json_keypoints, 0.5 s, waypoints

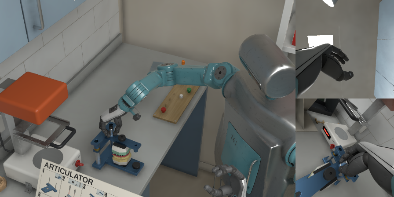R 483 -356 1061, 0 0 -100, 91 -41 0, 9, tips 14 34 124, 24 58 125, 6 59 124. L 384 216 1344, 85 -6 52, 53 9 -84, 36, tips 15 -21 124, 24 -72 126, 6 -72 125. Base. Camera 841 831 2207, -31 -72 -62, -92 40 0
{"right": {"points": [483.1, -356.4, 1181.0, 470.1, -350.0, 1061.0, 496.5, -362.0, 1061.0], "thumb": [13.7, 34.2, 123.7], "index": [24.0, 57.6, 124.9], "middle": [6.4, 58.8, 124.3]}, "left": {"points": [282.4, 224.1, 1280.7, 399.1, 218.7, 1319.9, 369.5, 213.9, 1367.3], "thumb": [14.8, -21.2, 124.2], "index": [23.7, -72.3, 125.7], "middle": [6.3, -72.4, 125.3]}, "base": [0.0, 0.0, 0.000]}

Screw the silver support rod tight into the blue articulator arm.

{"right": {"points": [483.2, -356.3, 1185.4, 466.1, -352.0, 1065.4, 501.1, -359.5, 1065.5], "thumb": [13.6, 31.3, 124.0], "index": [24.1, 61.7, 125.0], "middle": [6.4, 61.7, 124.8]}, "left": {"points": [282.2, 224.2, 1280.7, 398.9, 218.8, 1319.9, 369.3, 213.9, 1367.3]}, "base": [0.0, 0.2, 0.000]}
